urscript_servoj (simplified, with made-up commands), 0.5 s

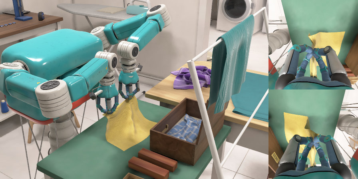R joints 94 38 -67 118 97 -93 -34, 344 -61 106, 0 0 -100, -69 72 0, 1, tips 0 -8 118, 8 0 118, 0 7 123, -6 0 123. L joints 113 47 -89 121 -73 73 138, 346 86 106, 0 0 -100, 72 70 0, 1, tips 0 5 118, 11 0 116, 0 -10 120, -6 0 120. Torso joints 314. Base. Camera 1025 -934 737, -48 76 -44, 85 53 -1
right: servoj([1.6428, 0.6637, -1.1707, 2.0613, 1.7014, -1.6292, -0.5900])
right: rq_move(252)
right: set_thumb([0.000, -0.008, 0.118])
right: set_index([0.008, 0.000, 0.118])
right: set_middle([0.000, 0.007, 0.123])
right: set_ring([-0.006, 0.000, 0.123])
left: servoj([1.9667, 0.8182, -1.5555, 2.1181, -1.2681, 1.2778, 2.4009])
left: rq_move(253)
left: set_thumb([0.000, 0.005, 0.118])
left: set_index([0.011, 0.000, 0.116])
left: set_middle([0.000, -0.010, 0.120])
left: set_ring([-0.006, 0.000, 0.120])
set_torso([0.314])
set_base([0.000, 0.000, 0.0000])

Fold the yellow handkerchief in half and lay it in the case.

right: servoj([1.8279, 0.6021, -1.1041, 1.7287, 1.8236, -1.7546, -0.7774])
right: rq_move(255)
right: set_thumb([0.000, 0.012, 0.102])
right: set_index([-0.021, 0.000, 0.091])
right: set_middle([0.000, -0.036, 0.077])
right: set_ring([0.036, 0.000, 0.078])
left: servoj([2.0542, 0.9156, -1.4701, 1.8869, -1.1025, 1.4922, 2.1421])
left: rq_move(255)
left: set_thumb([0.000, -0.016, 0.100])
left: set_index([-0.014, 0.000, 0.097])
left: set_middle([0.000, 0.026, 0.086])
left: set_ring([0.029, 0.000, 0.084])
set_torso([0.313])
set_base([0.000, 0.000, 0.0003])
